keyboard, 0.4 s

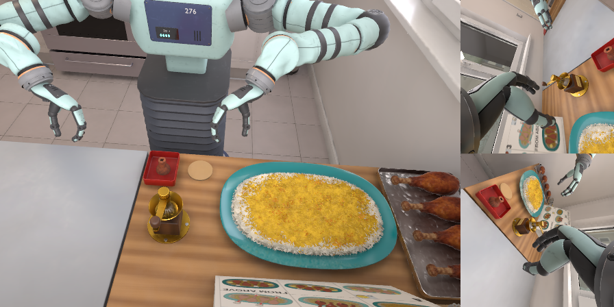R -336 512 490, -6 90 -44, 98 -4 -22, 35, tips 13 16 104, 18 63 106, 4 63 105. L 35 475 478, -2 92 -39, 87 21 45, 61, tips 13 -2 104, 18 -76 105, 3 -76 105. Base. Camera 728, 5 75 66, 100 -7 0

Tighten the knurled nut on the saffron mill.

esc
